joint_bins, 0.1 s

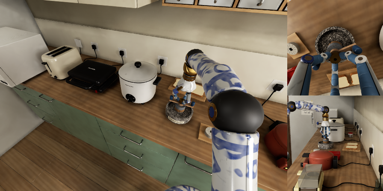R joints -28 35 -4 68 2 77 -14, 554 239 126, 1 0 -100, 78 63 1, 23, tips 0 -20 145, 17 11 145, -16 9 145. Torso joints 500. Base. Camera 13 190 629, 64 35 -69, 48 -88 0

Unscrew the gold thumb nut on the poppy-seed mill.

133 128 137 129 123 127 89 15 128 128 128 128 128 128 128 128 128 128 128 128 128
